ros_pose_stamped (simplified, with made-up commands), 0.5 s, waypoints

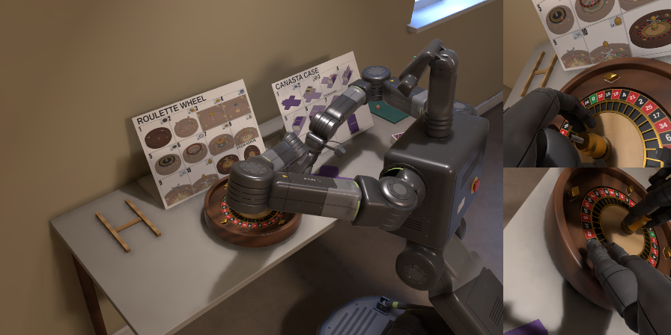R 387 28 819, -6 -16 -99, 38 91 -17, 30, tips 55 104 74, 27 143 96, 4 154 102, -18 145 97, -40 123 85. L 465 182 860, 0 0 -100, -90 -43 0, 39, tips 15 -20 125, 24 -74 126, 7 -74 125, -10 -40 64, -22 -40 56. Base. Camera -211 1104 1824, 48 -64 -60, -80 -60 1
right_pose: {position: {x: 0.3872, y: 0.0278, z: 0.8186}, orientation: {x: -0.195, y: -0.977, z: 0.084, w: 0.015}}
right_gripper: {position: 0.0301}
right_thumb: {thumb_x: 0.0553, thumb_y: 0.1036, thumb_z: 0.0742}
right_index: {index_x: 0.0271, index_y: 0.1433, index_z: 0.0965}
right_middle: {middle_x: 0.0042, middle_y: 0.1541, middle_z: 0.1016}
right_ring: {ring_x: -0.0177, ring_y: 0.1447, ring_z: 0.0974}
right_little: {little_x: -0.0399, little_y: 0.1228, little_z: 0.0853}
left_pose: {position: {x: 0.4649, y: 0.1822, z: 0.8596}, orientation: {x: -0.845, y: 0.536, z: -0.001, w: 0.000}}
left_gripper: {position: 0.0389}
left_thumb: {thumb_x: 0.0154, thumb_y: -0.0197, thumb_z: 0.1246}
left_index: {index_x: 0.0241, index_y: -0.0736, index_z: 0.1257}
left_middle: {middle_x: 0.0065, middle_y: -0.0736, middle_z: 0.1252}
left_ring: {ring_x: -0.0100, ring_y: -0.0402, ring_z: 0.0638}
left_little: {little_x: -0.0222, little_y: -0.0402, little_z: 0.0559}
base: {forward: 0.0000, left: 0.0000, turn_left: 0.000}

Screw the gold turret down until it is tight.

right_pose: {position: {x: 0.3873, y: 0.0276, z: 0.8180}, orientation: {x: -0.195, y: -0.977, z: 0.086, w: 0.016}}
right_gripper: {position: 0.0307}
right_thumb: {thumb_x: 0.0558, thumb_y: 0.1038, thumb_z: 0.0743}
right_index: {index_x: 0.0271, index_y: 0.1432, index_z: 0.0965}
right_middle: {middle_x: 0.0042, middle_y: 0.1540, middle_z: 0.0998}
right_ring: {ring_x: -0.0177, ring_y: 0.1443, ring_z: 0.0977}
right_little: {little_x: -0.0398, little_y: 0.1228, little_z: 0.0852}
left_pose: {position: {x: 0.4648, y: 0.1815, z: 0.8589}, orientation: {x: -1.000, y: 0.024, z: 0.002, w: 0.000}}
left_gripper: {position: 0.0375}
left_thumb: {thumb_x: 0.0155, thumb_y: -0.0199, thumb_z: 0.1246}
left_index: {index_x: 0.0239, index_y: -0.0738, index_z: 0.1250}
left_middle: {middle_x: 0.0066, middle_y: -0.0730, middle_z: 0.1251}
left_ring: {ring_x: -0.0100, ring_y: -0.0403, ring_z: 0.0658}
left_little: {little_x: -0.0210, little_y: -0.0399, little_z: 0.0591}
base: {forward: -0.0001, left: -0.0002, turn_left: 0.000}
